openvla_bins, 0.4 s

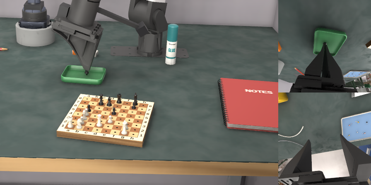R -550 -82 813, -3 89 46, 100 3 2, 75. L -113 -61 1027, -32 86 40, -10 39 -92, 3. Camera 423, 5 -90 -43

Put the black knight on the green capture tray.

128 128 128 128 128 128 255 127 129 127 127 128 129 63
